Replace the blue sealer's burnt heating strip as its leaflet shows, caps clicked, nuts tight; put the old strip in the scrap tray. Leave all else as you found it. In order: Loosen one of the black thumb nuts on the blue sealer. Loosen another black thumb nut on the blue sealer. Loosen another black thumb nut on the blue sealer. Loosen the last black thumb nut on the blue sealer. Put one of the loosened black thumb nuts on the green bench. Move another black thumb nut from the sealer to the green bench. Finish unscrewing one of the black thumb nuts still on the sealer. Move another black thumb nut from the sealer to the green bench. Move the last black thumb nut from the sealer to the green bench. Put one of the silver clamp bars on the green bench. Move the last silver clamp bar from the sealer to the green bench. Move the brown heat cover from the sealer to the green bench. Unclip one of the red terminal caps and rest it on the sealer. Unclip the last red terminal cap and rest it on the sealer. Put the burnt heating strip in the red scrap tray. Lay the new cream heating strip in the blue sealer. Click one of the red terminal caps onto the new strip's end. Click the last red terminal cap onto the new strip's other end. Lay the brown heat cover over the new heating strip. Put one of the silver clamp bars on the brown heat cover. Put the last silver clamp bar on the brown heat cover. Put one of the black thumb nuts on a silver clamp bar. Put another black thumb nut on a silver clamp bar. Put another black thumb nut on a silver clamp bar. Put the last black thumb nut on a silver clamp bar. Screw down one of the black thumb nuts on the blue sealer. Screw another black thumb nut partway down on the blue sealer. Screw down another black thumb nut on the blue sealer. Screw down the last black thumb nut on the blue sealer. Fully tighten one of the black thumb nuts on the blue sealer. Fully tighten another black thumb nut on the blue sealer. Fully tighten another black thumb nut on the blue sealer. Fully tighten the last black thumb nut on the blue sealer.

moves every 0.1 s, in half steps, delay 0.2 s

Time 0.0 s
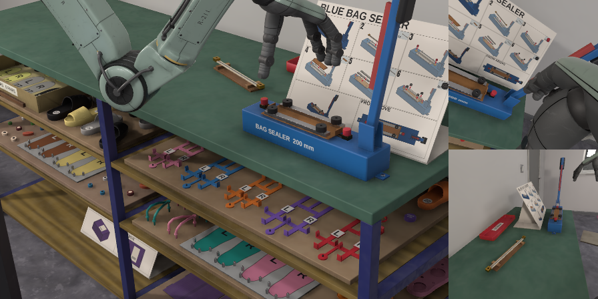C528 R532632585500600500587500550115t519487648i527625649m505626650r484626645e454638585

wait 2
Ri501500500m501500500r500488501
Ri502500500m502500500r500451492
Ri503500500m502500500r502430465
Rm502500500r503440438
Rr504472445
hold
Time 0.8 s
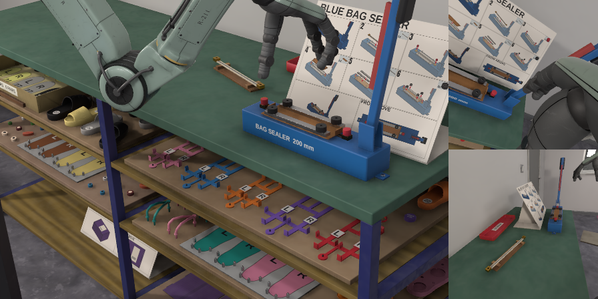C528 R532632585500600500587500550115t519487648i529625649m507626650r483576636e454638585

Rr500500491
Ri500499500
R500508500t500504501i500494501m500496500
R503518500t500507501i500491501m500493500
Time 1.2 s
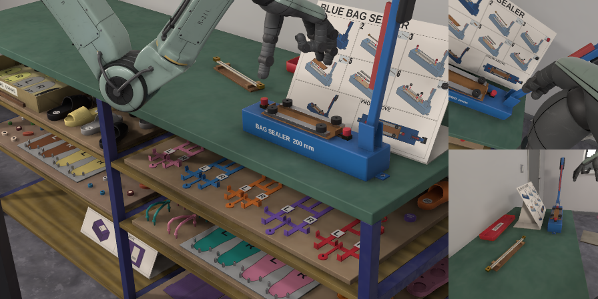C528 R532632585500600500587500550115t519487647i530625649m508626650r487548581e454638585

R506534499t500510501i500489500m500490500
R508550499t500510500i500489500m500489500
R510562498t500510500i500490500m500489500
R511570499t500506500i500496500m500495500
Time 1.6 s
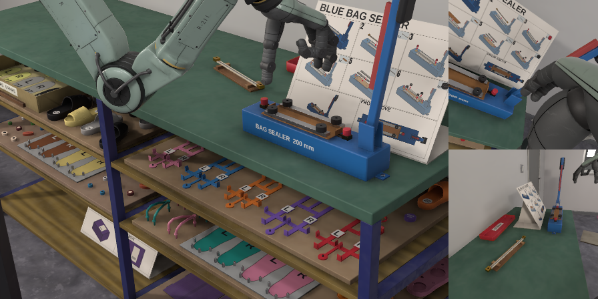C528 R533636585500600500587500550104t520494649i530615650m508619650r487548580e451639586

R511572499t500505500i500497500m500495500
R510572500t500506500i500498500r500500499
R508568499t501523499i500489500m500489499r500500497
R508560499t500502500i501500500m500498500r500500499
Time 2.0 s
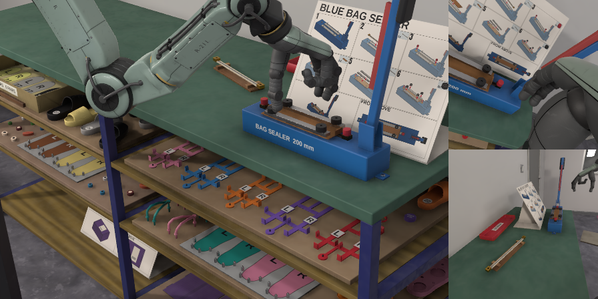C528 R535652584499600500587500550085t520504649i530606650m508609650r487548580e445643588

R506546499r500500501
R506530499
R503516500
Rt500498500
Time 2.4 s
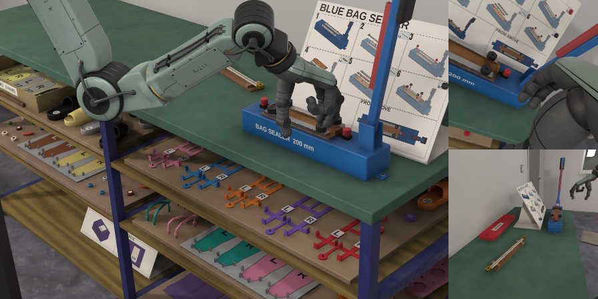C528 R537664584499600500587501550069t520515649i531602650m508603650r487548578e440645590

hold
hold
hold
B500500505
B500500517
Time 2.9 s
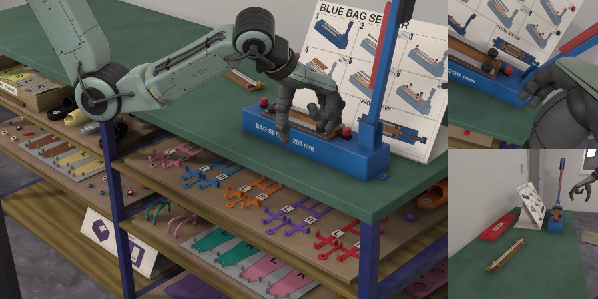C528 R537667584500600500587500550079t520507649i531605650m508605650r487548580e440645590

B500500531
R499500504 B500500538
B500500534
B500500522
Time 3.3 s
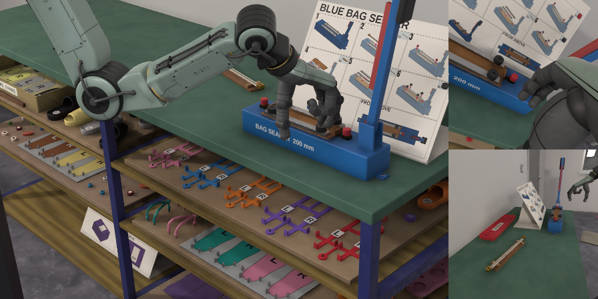C528 R538667589500600500585500553079t520507649i531605650m508605650r487548580e440645593

R500500497 B503500510
R501500496 B514500511
B528500522
R506504508 B538501532
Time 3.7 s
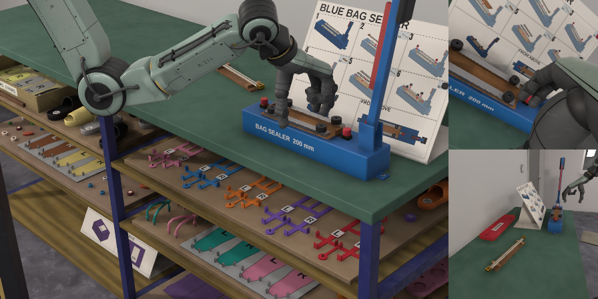C528 R537667603500600500580500560079t520507649i531605650m508605650r487548580e440645597

B540501534
B533501528
B520500517
R493494489
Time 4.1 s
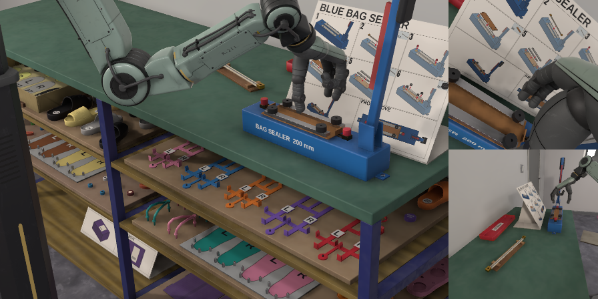C528 R548667626500600500575500567079t520507649i531605650m508605650r487548580e451645611

R493494489
hold
hold
hold
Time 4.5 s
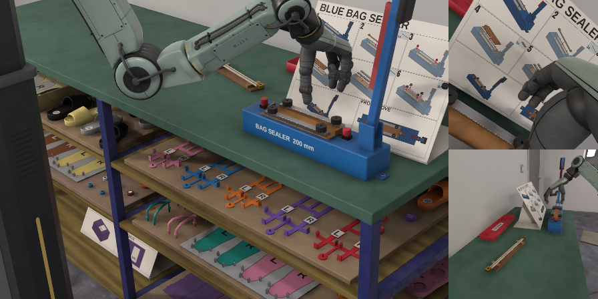C528 R551667633500600500572500569079t520507649i531605650m508605650r487548580e455645616

R503518500
R502534494
R504548493
R507554495
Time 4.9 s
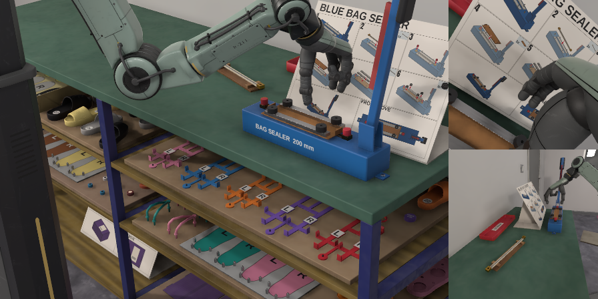C528 R551669633500600500573500569079t520507649i531605650m508605650r487548580e454645616

R506544499
R502524501
R498510499
R498506499
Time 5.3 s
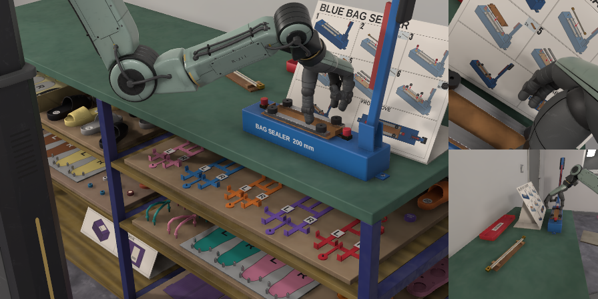C528 R552679632500600500573500569079t520507649i531605650m508605650r487548580e452646616

hold
hold
R500504500
hold
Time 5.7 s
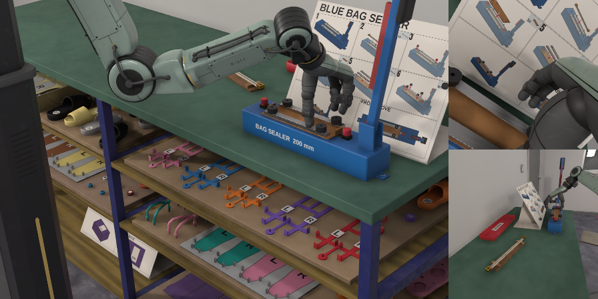C528 R552680632500600500573500569079t519507649i531605650m508605650r487548580e451646616

hold
R500502500
R500500500
R500506500
R500512500
R497512500
